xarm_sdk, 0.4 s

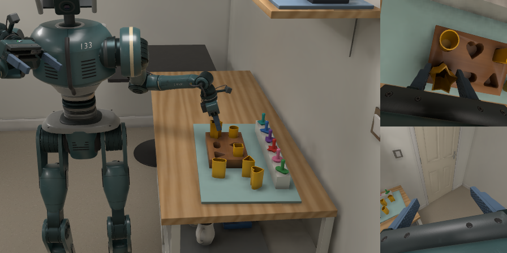R 446 -26 1347, 61 72 -32, 79 -57 23, 110. L -37 565 910, 3 31 -95, 100 -6 1, 53. Base. Camera 1718 244 1797, -89 10 -45, 10 99 2
right.set_servo_cartesian([446.4, -25.9, 1346.9, 144.0, -66.7, 88.2])
right.set_gripper_position(850)
left.set_servo_cartesian([-36.8, 564.6, 910.1, 179.3, -18.0, 86.7])
left.set_gripper_position(406)
base.move(0.0, 0.0, 0.0)

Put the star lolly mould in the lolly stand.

right.set_servo_cartesian([446.6, -26.0, 1346.9, 144.0, -66.7, 88.2])
left.set_servo_cartesian([-36.8, 564.6, 882.4, 179.2, -18.0, 86.7])
left.set_gripper_position(375)
base.move(0.0, -0.1, 0.0)
